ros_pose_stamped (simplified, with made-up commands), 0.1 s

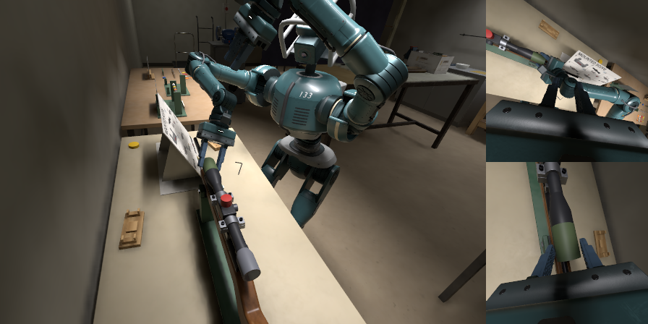R 529 31 215, 53 34 -77, 84 -36 42, 48. L 454 32 509, 31 -41 -86, -22 -91 35, 30. Base. Camera 878 526 629, -59 -59 -55, -74 67 7
right_pose: {position: {x: 0.5291, y: 0.0315, z: 0.2152}, orientation: {x: 0.752, y: 0.566, z: 0.337, w: 0.024}}
right_gripper: {position: 0.0485}
left_pose: {position: {x: 0.4536, y: 0.0320, z: 0.5091}, orientation: {x: 0.960, y: -0.079, z: 0.180, w: 0.199}}
left_gripper: {position: 0.0303}
base: {forward: 0.0000, left: 0.0000, turn_left: 0.000}

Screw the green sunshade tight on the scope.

right_pose: {position: {x: 0.5288, y: 0.0323, z: 0.2152}, orientation: {x: 0.690, y: 0.577, z: 0.408, w: 0.156}}
left_pose: {position: {x: 0.4539, y: 0.0317, z: 0.5092}, orientation: {x: 0.960, y: -0.079, z: 0.180, w: 0.199}}
base: {forward: 0.0000, left: -0.0001, turn_left: 0.000}
